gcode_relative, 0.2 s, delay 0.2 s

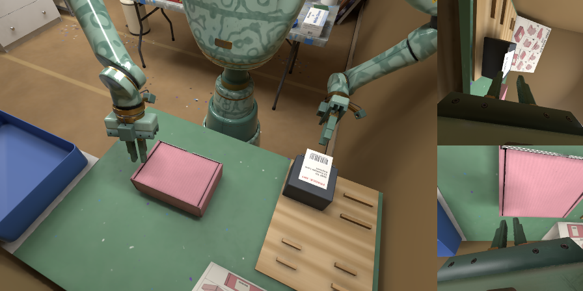R 565 -54 962, 32 12 -94, -34 94 0, 14. L 266 390 933, 97 0 -24, 24 0 97, 30. Base. Camera 779 269 1474, -53 -23 -81, -42 91 1

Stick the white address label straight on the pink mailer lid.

T1 G91 G1 X0.0 Y0.0 Z0.3
T2 G91 G1 X13.0 Y0.4 Z-7.0 A0.0 B-3.2 C-0.2 S34.0
